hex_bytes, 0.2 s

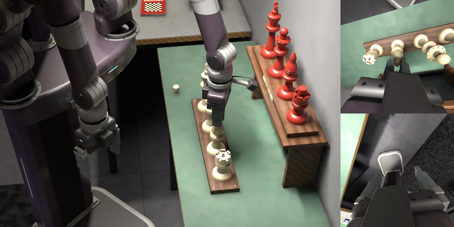R -197 961 910, 0 100 0, -64 0 -77, 94. L 117 1015 1117, 1 100 -1, 29 0 96, 18. Base. Camera 1163, -1 66 75, 100 2 0

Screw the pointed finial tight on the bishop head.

8008048018008008000008027FB7FF7FF7FE85FAED800800800
